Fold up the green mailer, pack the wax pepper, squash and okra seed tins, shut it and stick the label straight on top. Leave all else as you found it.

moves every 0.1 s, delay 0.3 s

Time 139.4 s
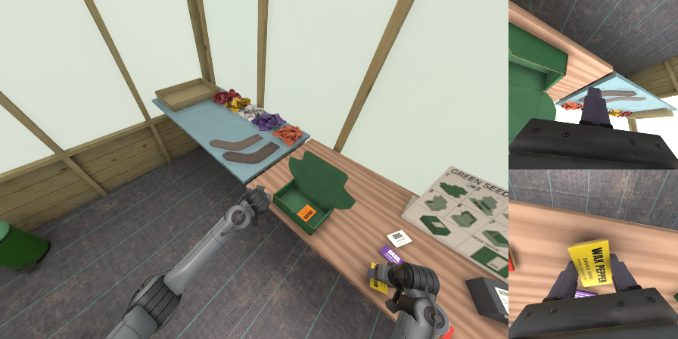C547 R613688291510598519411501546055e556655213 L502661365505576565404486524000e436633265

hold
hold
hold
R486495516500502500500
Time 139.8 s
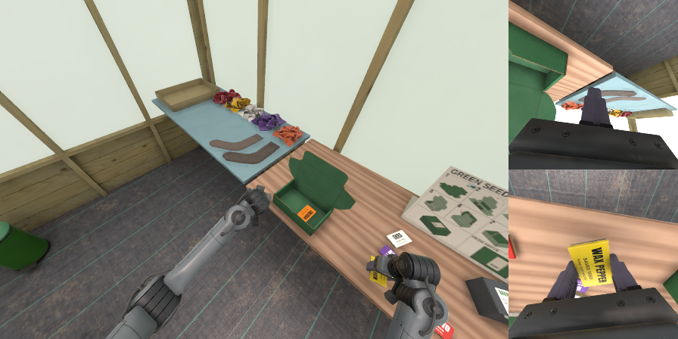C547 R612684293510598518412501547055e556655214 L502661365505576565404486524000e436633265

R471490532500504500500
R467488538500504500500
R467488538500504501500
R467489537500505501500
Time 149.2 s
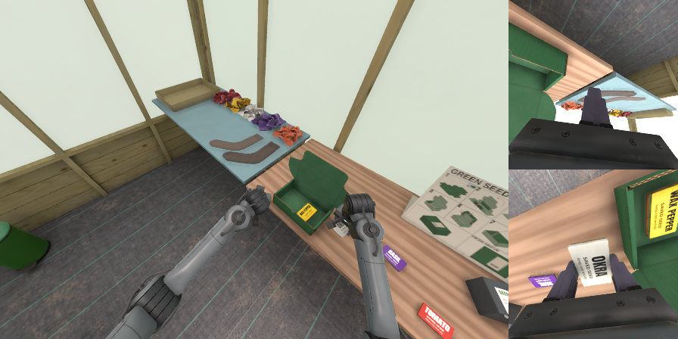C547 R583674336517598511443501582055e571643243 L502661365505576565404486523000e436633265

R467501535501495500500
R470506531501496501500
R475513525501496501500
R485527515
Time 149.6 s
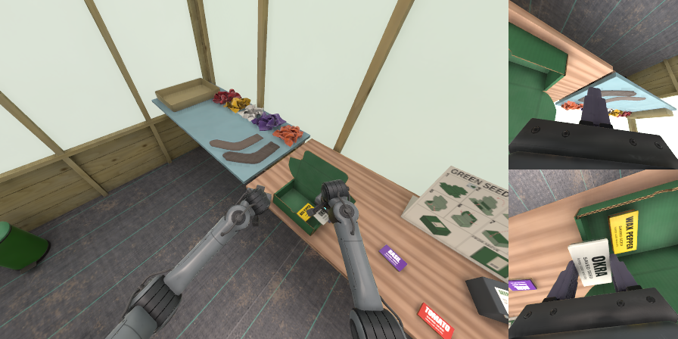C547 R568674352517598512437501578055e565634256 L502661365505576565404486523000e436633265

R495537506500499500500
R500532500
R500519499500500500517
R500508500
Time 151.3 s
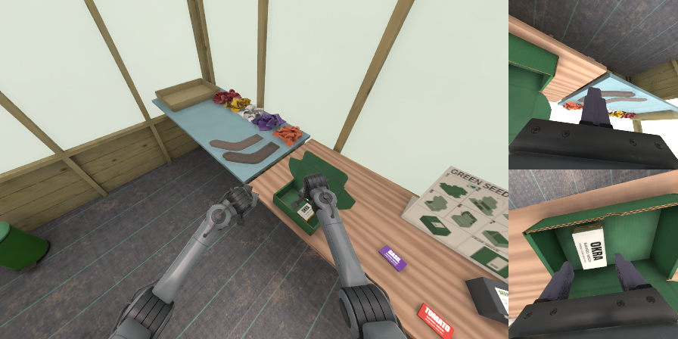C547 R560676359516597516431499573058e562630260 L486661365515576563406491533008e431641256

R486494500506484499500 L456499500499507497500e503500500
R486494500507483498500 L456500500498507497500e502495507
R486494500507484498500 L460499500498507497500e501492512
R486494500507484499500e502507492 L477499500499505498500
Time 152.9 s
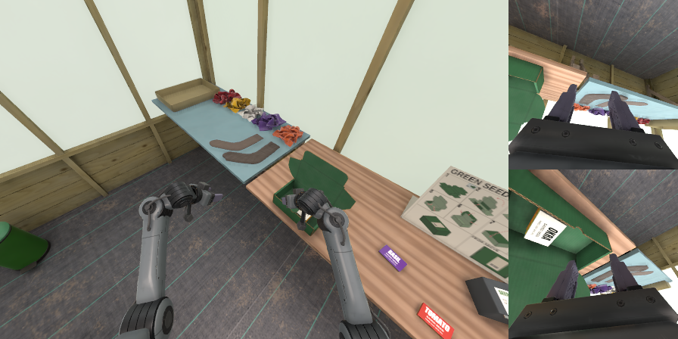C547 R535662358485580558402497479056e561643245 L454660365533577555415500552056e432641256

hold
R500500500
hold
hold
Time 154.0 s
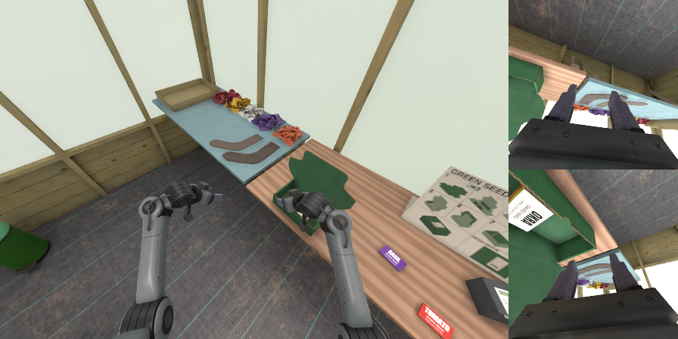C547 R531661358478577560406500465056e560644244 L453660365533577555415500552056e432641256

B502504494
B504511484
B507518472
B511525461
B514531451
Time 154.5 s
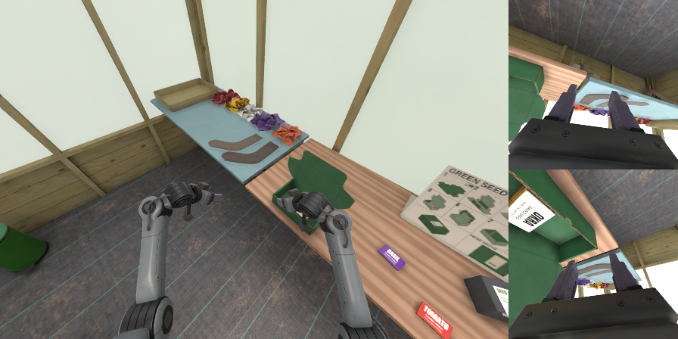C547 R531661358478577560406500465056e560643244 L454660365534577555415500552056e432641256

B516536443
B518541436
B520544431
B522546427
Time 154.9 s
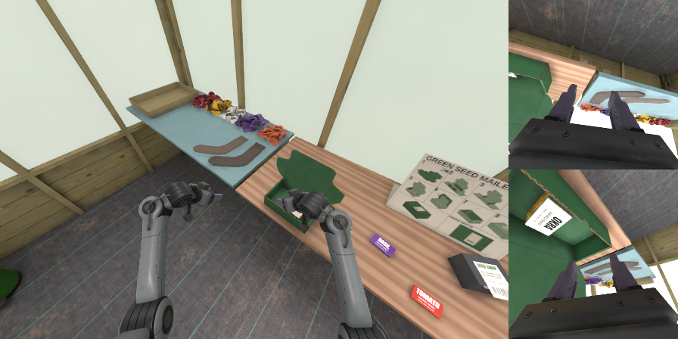C547 R531660358478577560406500465056e561644245 L453660365533577555415500552056e433641254

B523547424
B523548424
B522547426
B520544429
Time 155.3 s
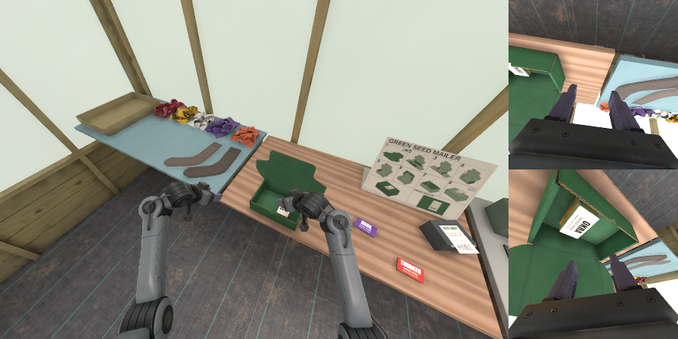C547 R531660358478577560406500465056e561644245 L453660365533577555415500552056e433641253

B519541434
B517537441
B515532449
B512526458
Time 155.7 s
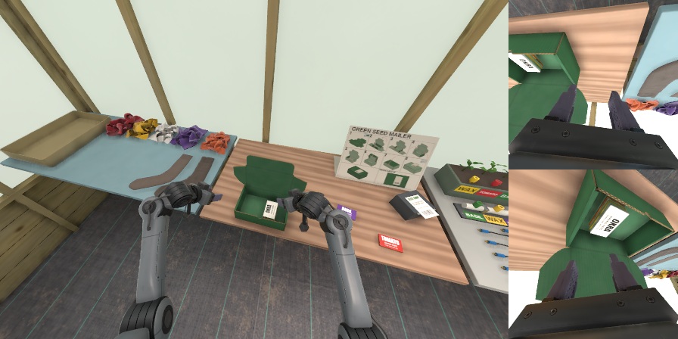C547 R531661358477577560406500465056e560644244 L453660365533577555415500552056e432641256

B508520469
B505513480
B502506491
hold
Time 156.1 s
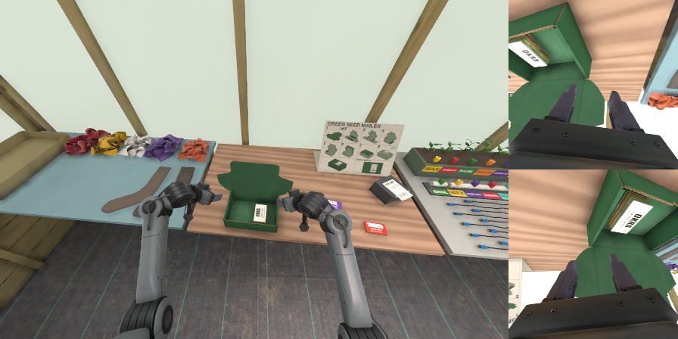C547 R531660358478577560406500465056e560644244 L453660365533577555415500552056e433641255

hold
hold
hold
R500499516 L501500515
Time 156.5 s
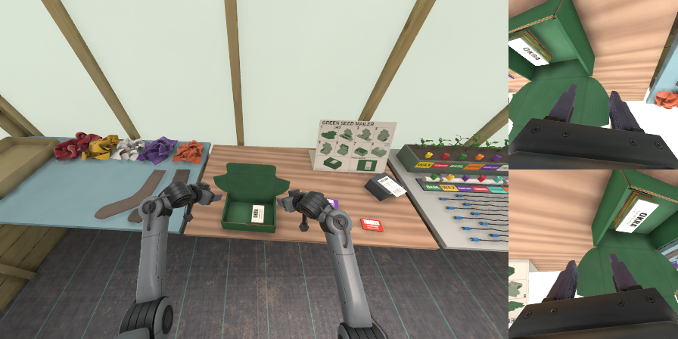C547 R531661358478577560406500465056e560644244 L453660365533577555415500552056e432641256

R502499531 L504500529
R503497538500499500500 L504498536500499500500
R501498534 L504498532
R495500517 L507500516
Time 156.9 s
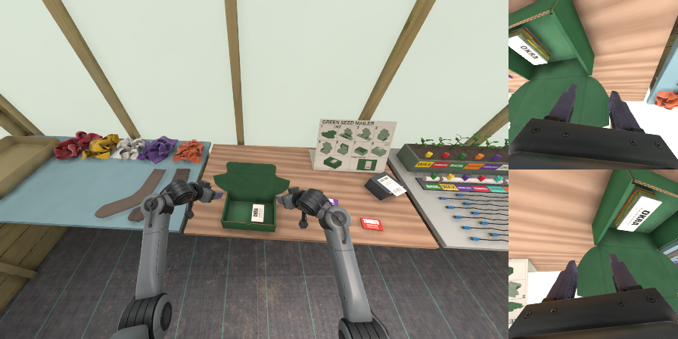C547 R531661364478577560406500465056e561640250 L454660371534577555415500552056e430637261

R490501501 L510500500
R490501491500501500500 L509501490500498500500
R490501488500503500500 L508501487500497500500
R488501486500505500500 L510501484500495500500
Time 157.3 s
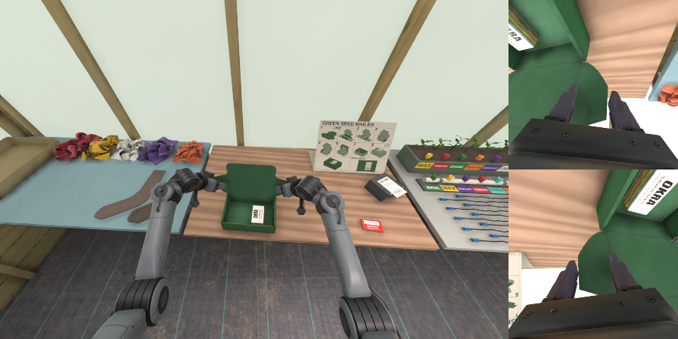C547 R530660373477577560407500464057e561634257 L457660379533577555414500551057e430633266

R485501484500508500500 L512501482500492500500
R481501483500511501500 L516502481500489500500
R478502483500514500500 L519502481500486500500
R475502487500515500500 L523502485500485500500
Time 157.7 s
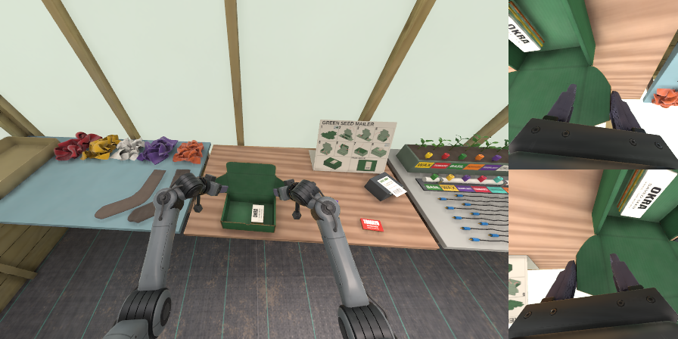C547 R526659368483577562404501474057e561638251 L459659373527577558409500542057e431639259

R474502493500515501460 L525502489500485499460
R480501499500513500460 L519501495500487499460
R488501501499510500460 L512501500499490500460
R498501502499506500500 L503501502499495500460
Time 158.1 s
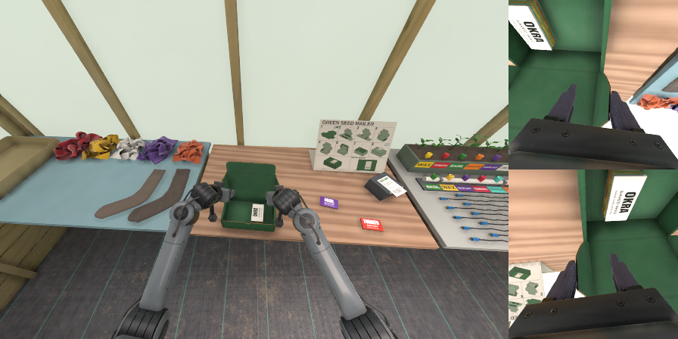C547 R515660362499576564400500499056e562639251 L469660366512576564402500518056e428643253

R505502502500502500500 L496502502500498500460
R508502501500501500460 L492503502
R509502501500501500468 L492503503499499500500
R508501502500501501500 L493503503
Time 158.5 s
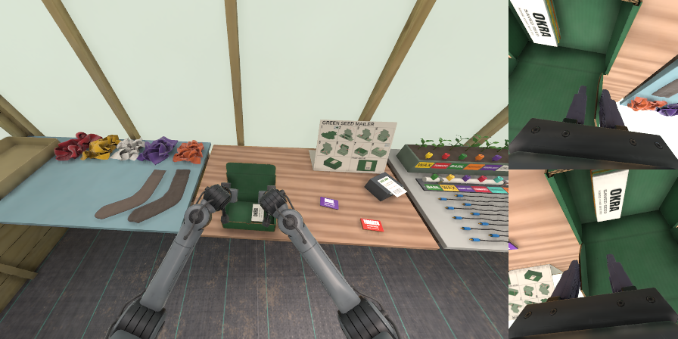C547 R516660363505577564400500507025e562636254 L469660367506577564400500510008e427642254

R508502501501501500500 L493503502501499500500
R502505496507500499500 L496507497507500499500
R497508491514499499500 L499510491513501499500
R497510488516499499500 L500512488516501499500
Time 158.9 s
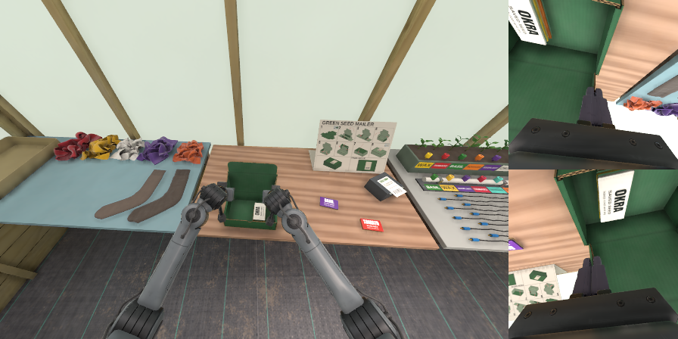C547 R520661364507575565400500510002e564636253 L466661368505575566400500507002e425642254

R498510489517498499500 L501512489516501499500
R498510491517498498500 L501512490516501499500
R497511491517499498500 L501512491516501498500
R498512492518499498500 L501513491517501499500
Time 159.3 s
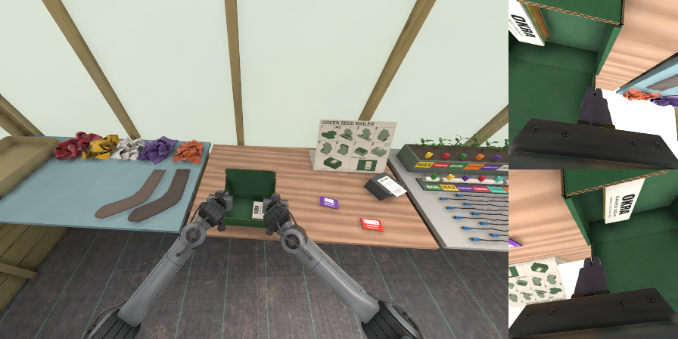C547 R519666359507557582400500509002e579634252 L465665364506556583400500508002e409642247

R498512492518499498500e497495507 L501513491517501499500
R499512493518499498500e489501504 L502514492517501499500
R499511495517499498500e483506501 L502512494516501499500
R498506497511499499500 L501508496510501500500
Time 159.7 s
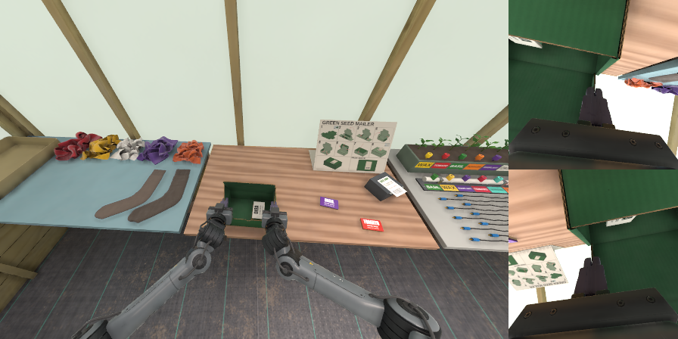C547 R519671355508534594400500509002e582631254 L465671360507533594400501507002e404643242

R498501499
hold
hold
R498499500501500500524
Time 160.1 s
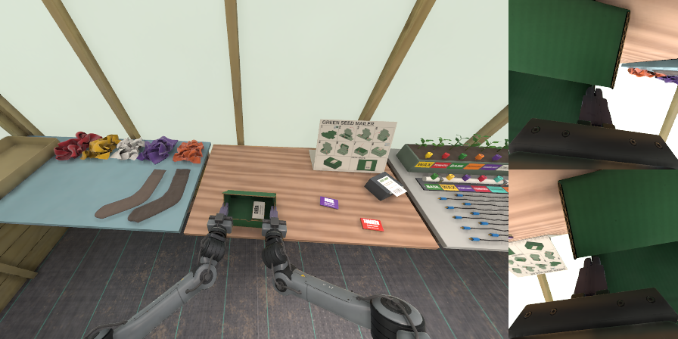C547 R519674354508521597400500509002e577633254 L464673359508521598400500508002e406645239

hold
hold
hold
hold
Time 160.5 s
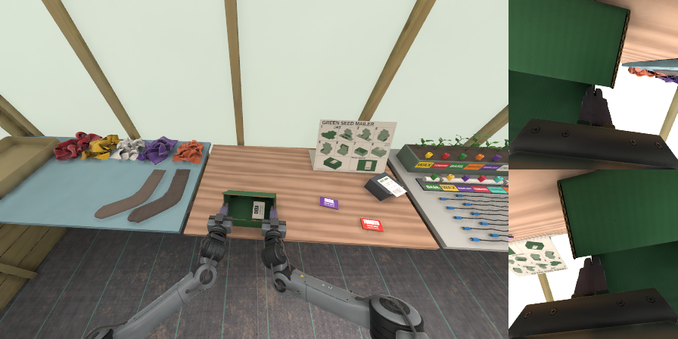C547 R519674354509521597400500509002e577633254 L464673359508520598400500508002e406645239

hold
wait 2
R500499497
R499495482
R497491467499499499524
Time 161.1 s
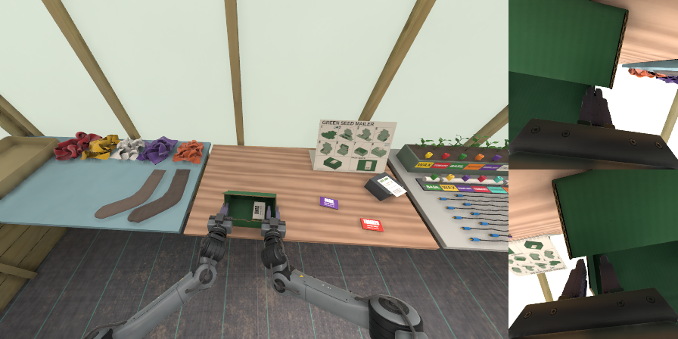C547 R518673354508521597400500509026e577633254 L465673359508522597400500508002e406645239

R496487470497496494500e516494499 L500500499
R495482480494493489500e519486506
R494478488493491486500
R494478489493490485500
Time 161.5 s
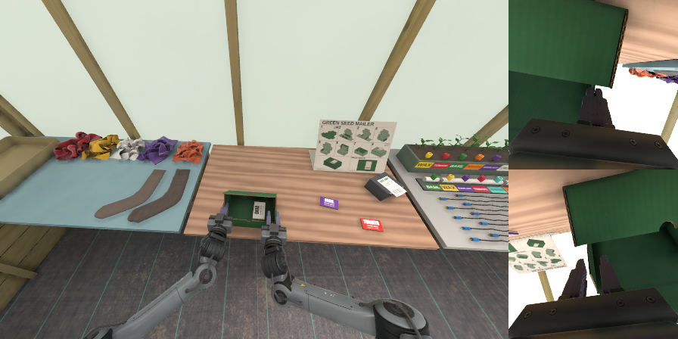C547 R517670343506523597400504506026e581632253 L465673359508521597400500508002e406645239

R494479488493490486500
R494479488492491486500
R494478492492491486500
R493478495492490486500
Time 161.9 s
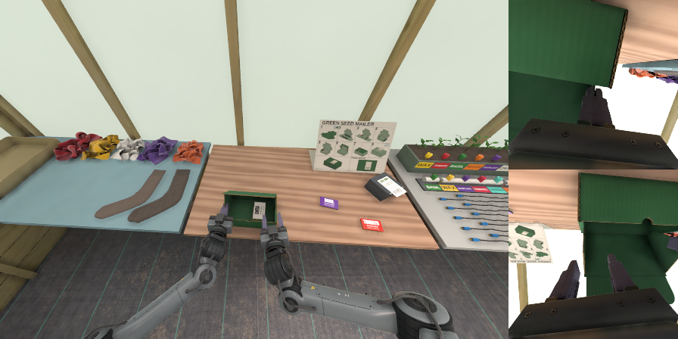C547 R514659337498535594405527488050e590625256 L465673359508521597400500509002e406645239

R494478498492490486500
R494478499493490487500
R494478501493490487500
R494478502492490486500
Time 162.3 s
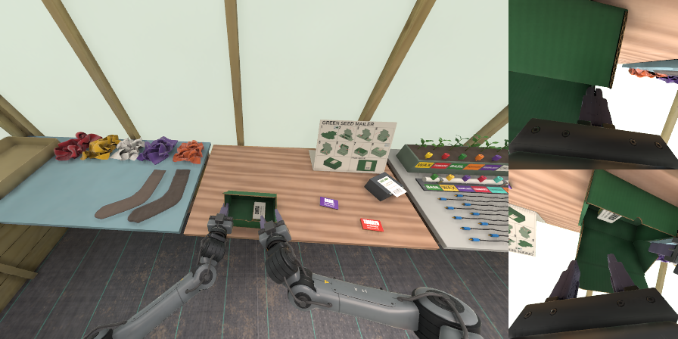C547 R512650335494545589414543472050e597621255 L465674359508522597400500509002e405645239

R494478503492490486500
R496478504493491486500
R497478506493491486500
R497479508493491486500
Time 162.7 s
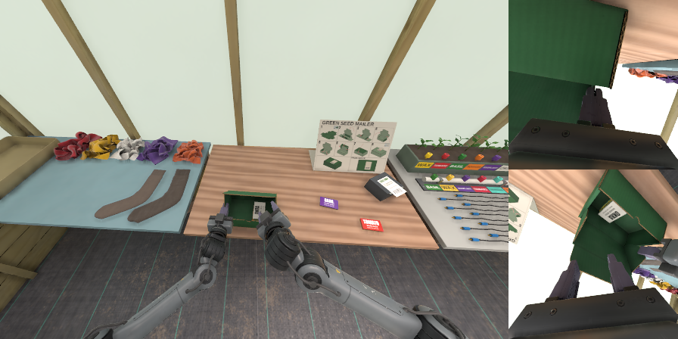C547 R509639336491559581432556452050e588634246 L465674359508521597400500509002e406645239

R496482511492491486500
R495483516492491486500
R494485522493491486500
R494488525493491486500
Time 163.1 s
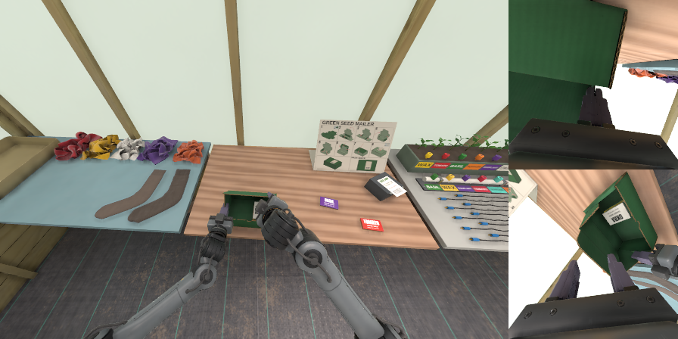C547 R507631340494569572453562436050e565642245 L465674359508521597400500508002e406645239

R495491526493490486500
R494494525493490486500
R495505522494492488500
R497517517495494491500
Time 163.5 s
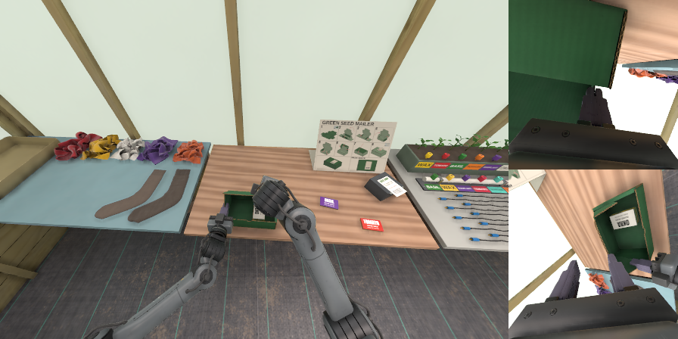C547 R504626351500578563478561424050e549635256 L465674359508522597400500509002e406645239

R499523508497496494500
R499523499498498497500
R499520491499499499500
R498518487
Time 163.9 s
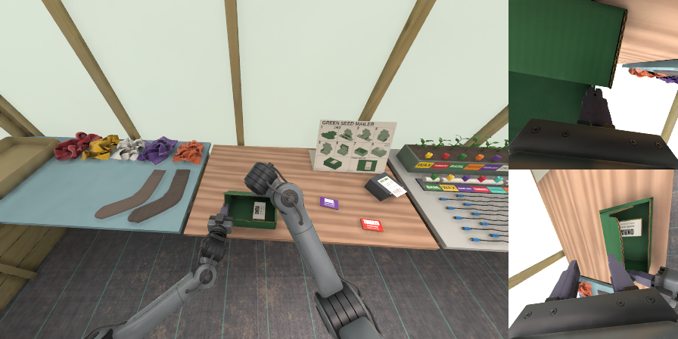C547 R503634357505582557492558419050e547628262 L465674359508522597400500509002e406645239

R498521488
R499525492500500500500
R500528496
R501527501
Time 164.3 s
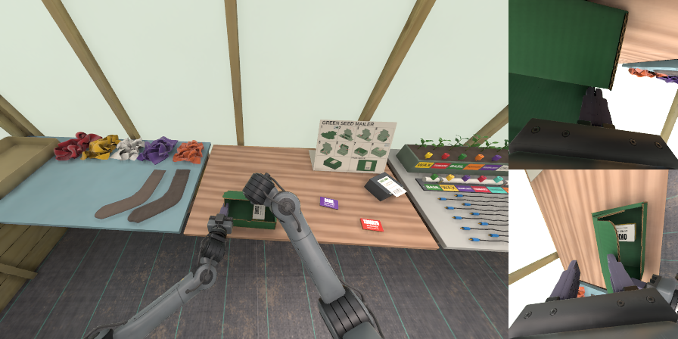C547 R502640352505582557493557418049e550632258 L465674359508521598400500508002e406645239

R501526504
R500524505
R500520507
R500516508
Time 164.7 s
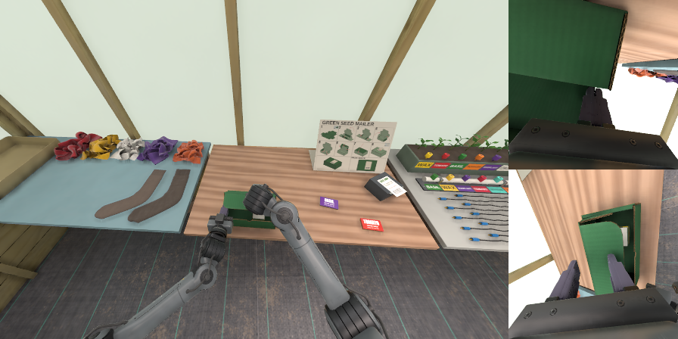C547 R503651352505582557493557418049e555634257 L465674359508521597400499508002e406645239

R501511506
hold
hold
hold
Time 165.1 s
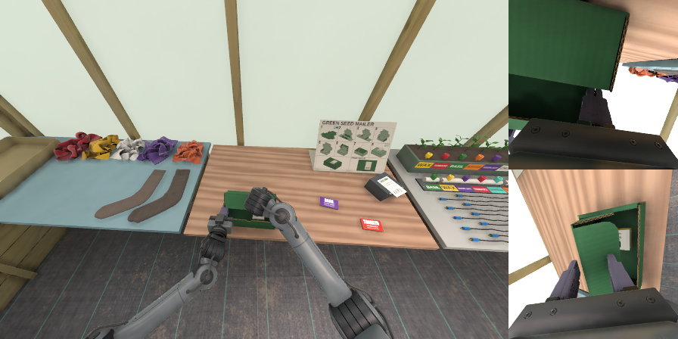C547 R503657355505582557493557418049e556633258 L465674359508520598400500508002e406645239

L500500500500500500524
hold
hold
hold
hold
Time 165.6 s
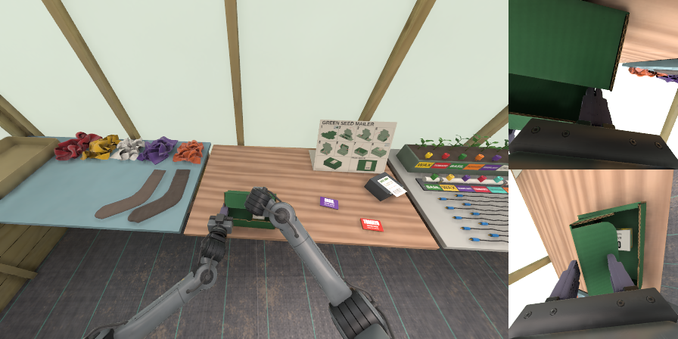C547 R503657355505582557493557418050e556633258 L465674359508520598400500508007e406645239

hold
R500501500
hold
L498501493
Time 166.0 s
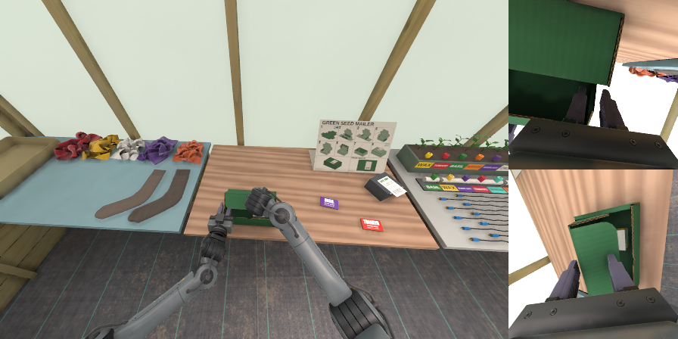C547 R503657355505582557493557418050e556633258 L465673359508521598400500508026e406645239

L495503481500501500500
L489505479
L480505490e480495492
L480506500
L489508502
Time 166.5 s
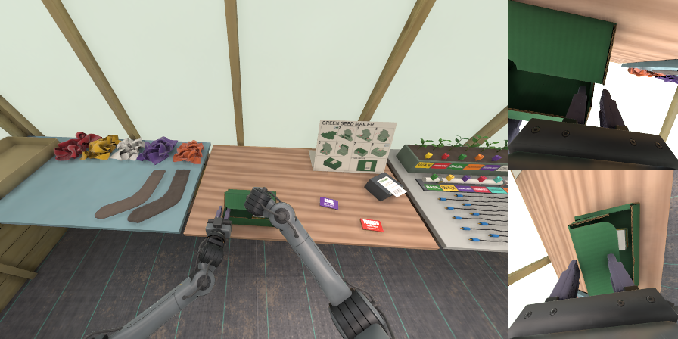C547 R503657355505582557493557418050e556633258 L462675353509521597400500509026e402645235

R501505499 L498509500
R502514495500501500500 L501506499
R502520493 L500505499499500500500
R502522492
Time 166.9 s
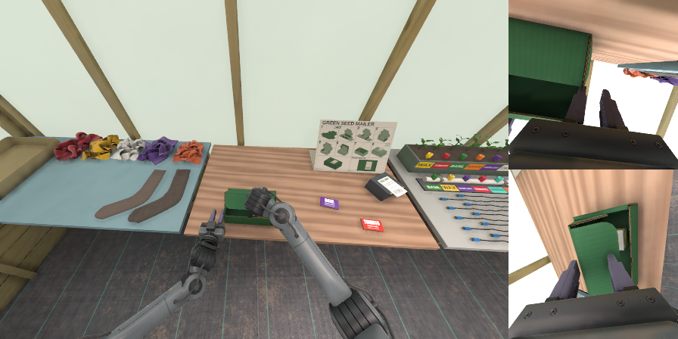C547 R502659355505582557493557418050e556633258 L457677353509520598400500509026e398644234

R502522493 L501505498
R502521494 L501505498
R502520495500500499505
R501518494
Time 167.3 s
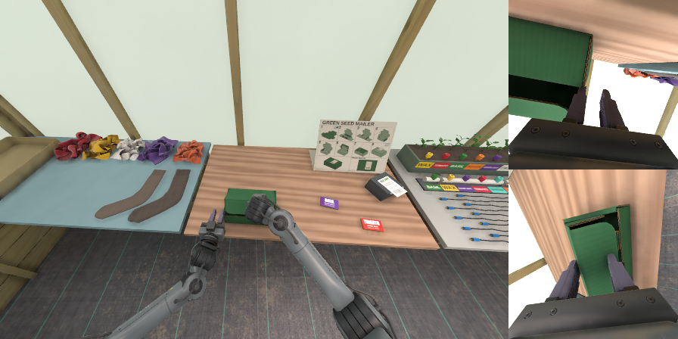C547 R503666352505582557492557418051e560635256 L457677353509519598400501509026e399644234

R500514491
R499509486
R499508484
R499514488
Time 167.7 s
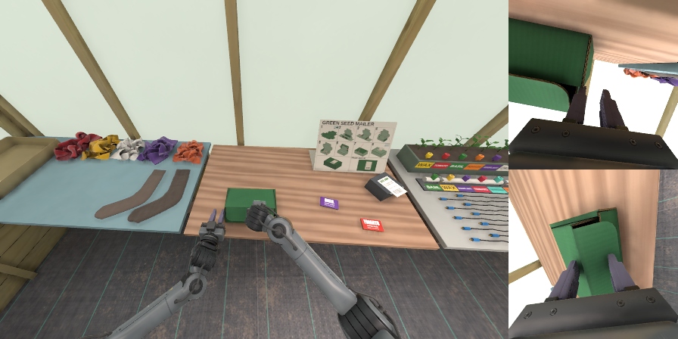C547 R503674349506582557493558419056e562636254 L457677353509519598400501509026e399644234

R499518492
R500519495
R500518496
R500515498
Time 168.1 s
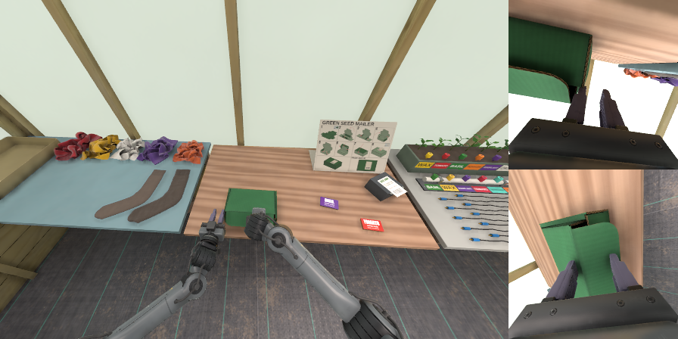C547 R502679345506582557493558419056e565638252 L457677353509519598400501509026e398644234

R500511498
hold
R500509498
hold
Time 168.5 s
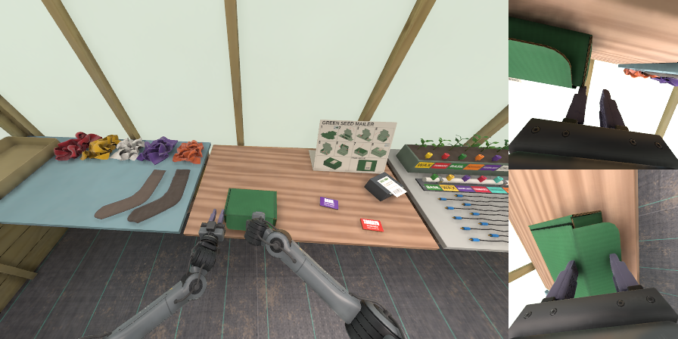C547 R502683344505581558493559419056e566637252 L457677353509519598400501509026e398644234

hold
L500499499
L500494500498499501500
L502493503
L503497506
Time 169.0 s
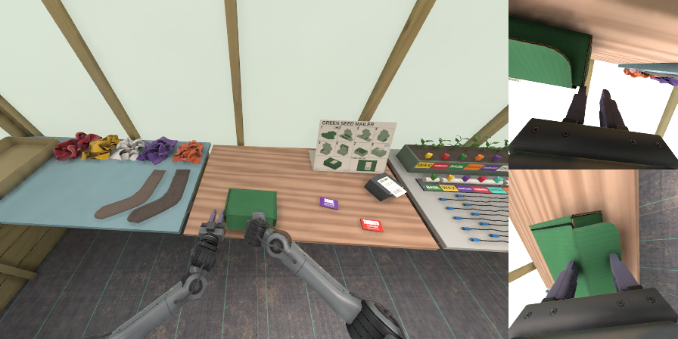C547 R502683344506581559493559420056e567637252 L457677353509520598400501509026e398644234

L502503504
R500508498497500500515 L500507500
R497505500 L500508498
R493500502 L499508498
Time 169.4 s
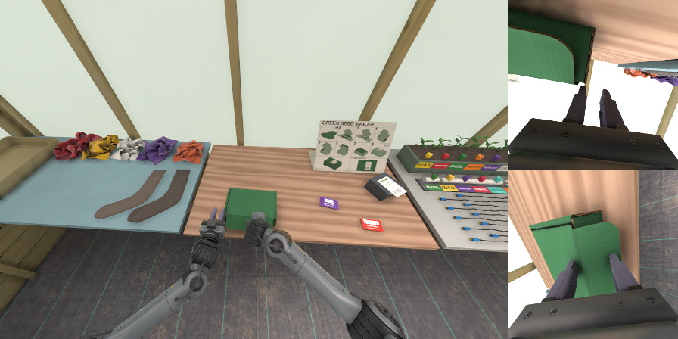C547 R502683344505581559493559420057e567637252 L458675355508521597400500508026e400644235

R490495503498499500500
R490490504 L499508498499500501500
R494495506
R497499509
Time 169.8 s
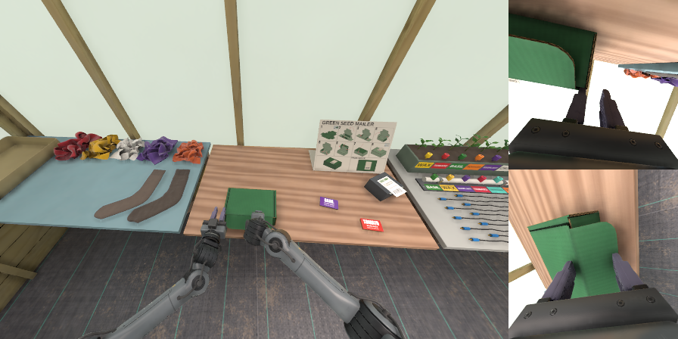C547 R500683345506582558493558419072e564637253 L458677355509520598400501509026e401645235

R499496510
R499492508
R499488506
R501486505
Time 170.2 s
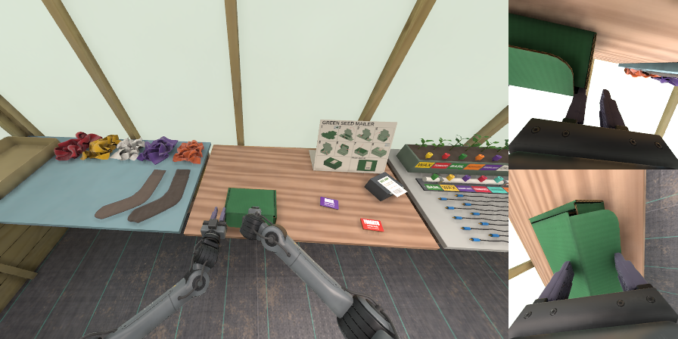C547 R498680349505582557493557418072e560635255 L458677355509519598400501508026e401645235

R501484504
R501484503
R500484503
R500485503
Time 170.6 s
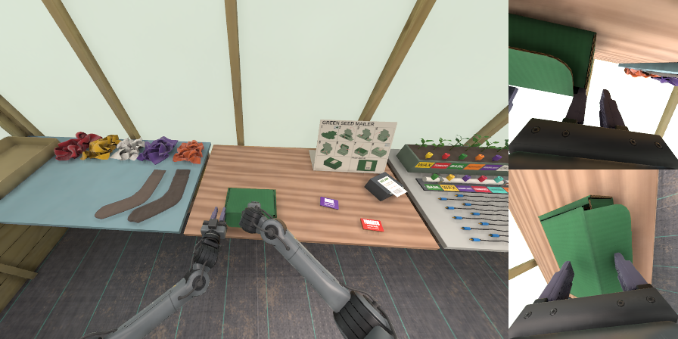C547 R498675351505582557493557418072e559634257 L458677355509519598400501509026e401645235

R501491502
hold
hold
hold
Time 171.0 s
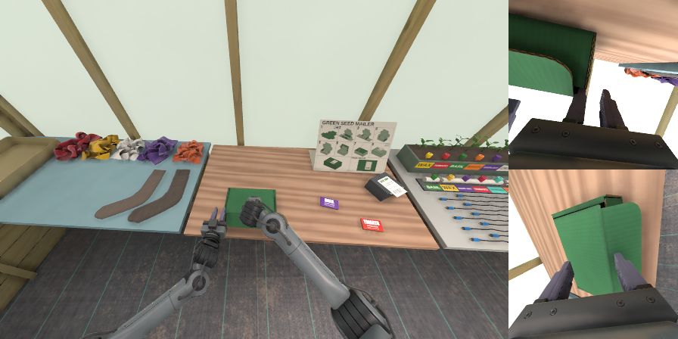C547 R498668353505582557493557418072e557633258 L458677355509519598400501509026e401645235

hold
hold
R500501497
hold
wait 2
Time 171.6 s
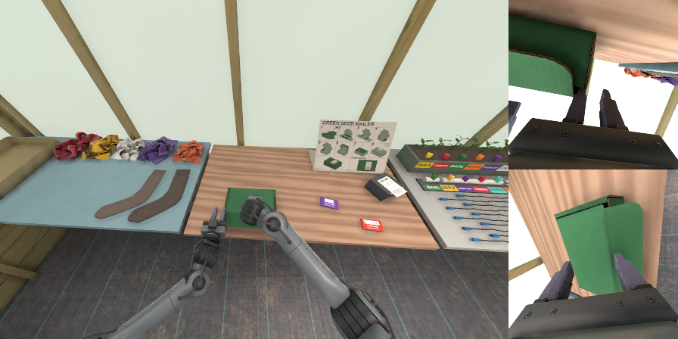C547 R498668353505582557493557418072e557633257 L458677355509519598400501509026e401645235

R500504489507499500520
R498509478513498499500
R499517475513498499500
R498521481512498500500
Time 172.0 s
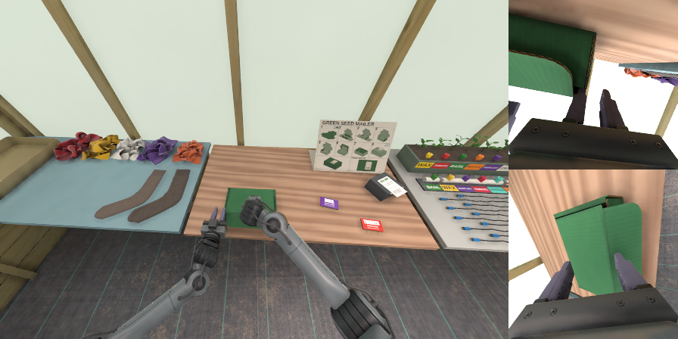C547 R498668351505579561494561421072e561634257 L458677355509519598400501509026e401645235

R499523488510499500500
R501522495507500500500
R501518505
R501513512
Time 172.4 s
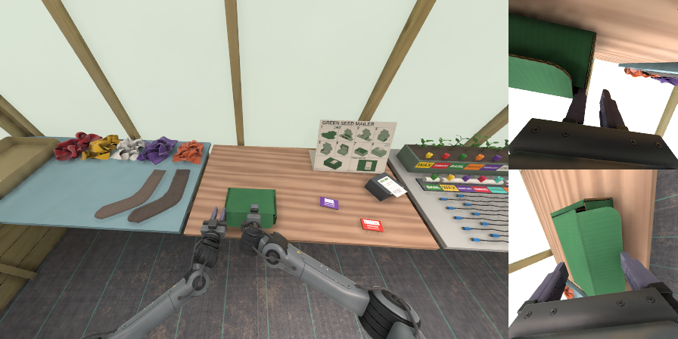C547 R497678343504566575496576435092e574629259 L458677355508519598400501508026e401645235

R500502511
R500493506498499500500
R500487502497499500500
R500483500496500500500
